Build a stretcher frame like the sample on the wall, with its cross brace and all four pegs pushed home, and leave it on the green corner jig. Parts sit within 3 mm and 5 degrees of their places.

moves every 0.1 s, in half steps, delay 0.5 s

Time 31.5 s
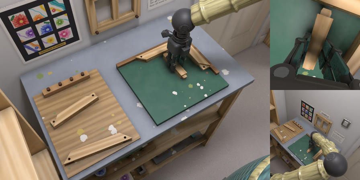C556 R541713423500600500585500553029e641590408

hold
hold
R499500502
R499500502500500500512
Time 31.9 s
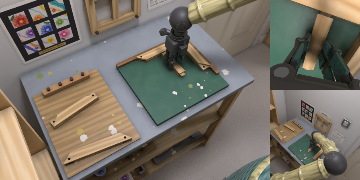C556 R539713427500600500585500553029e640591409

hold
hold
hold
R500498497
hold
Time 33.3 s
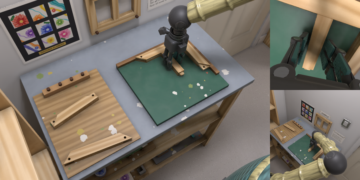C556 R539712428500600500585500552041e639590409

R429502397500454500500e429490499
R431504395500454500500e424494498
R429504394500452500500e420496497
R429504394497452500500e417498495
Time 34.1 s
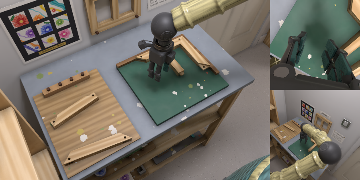C556 R520699399500600501554499584047e626584404

R429506397499452502500e407512481
R429506394499452502500e405514477
R429506397497454500500e405518475
R437512406498458499500e411522477
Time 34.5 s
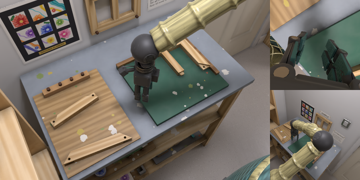C556 R505699376500600501521499598047e607583402

R448522422499464502500e421524480
R468530454499478502500e448520488
R487530482499492502500e473516499
R497520497
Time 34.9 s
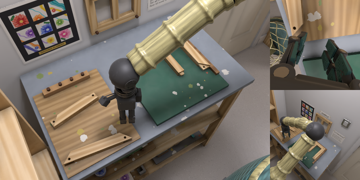C556 R490700354500600501485499599047e586585397

hold
R500502500
hold
hold
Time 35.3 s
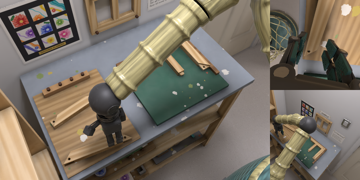C556 R479704338500600501461499592047e570589392

hold
R498516499
R498532499
R497540500
R499534502
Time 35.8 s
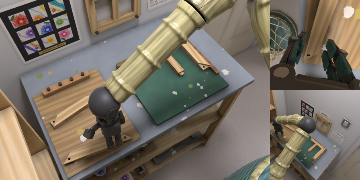C556 R479707337500600500460500592047e568590392

R500520500
hold
hold
R500500500500500500460
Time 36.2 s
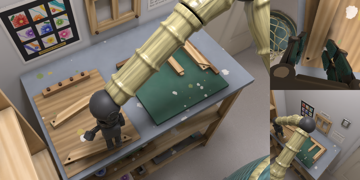C556 R479711337500600500460500592047e567591392

R500500500500500500460
R500500500500500500460
R500500500500500500490
R500500500500500500490
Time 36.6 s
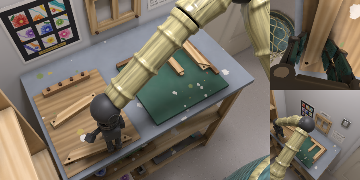C556 R479715337500600500460500592047e564593392

R500500500500500500490
Re501506506
hold
hold
hold
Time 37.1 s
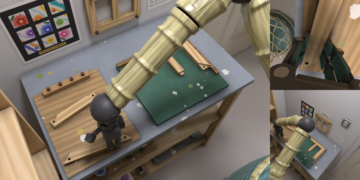C556 R479715337500600500460500592035e564593392

hold
R501484498
R501464498
R506434505
R520416516500498500500e558474514
R551432539e584482532
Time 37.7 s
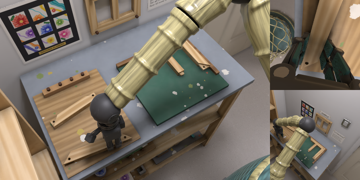C556 R479715337500600500460500592035e565593392

R581462563500496500500e603490545
R596486575498496499500e615500552
R601498579498496499500e618508552
R602504580501494498500e622514547
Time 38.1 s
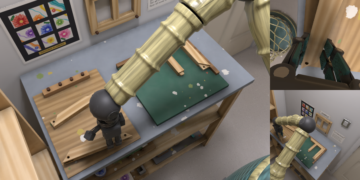C556 R479708338500600500460500592035e569590392

R602504580501494498500e625518542
R604504579501496498500e628524536
R604504579501496498500e633530533
R604504579501496498500e634538529
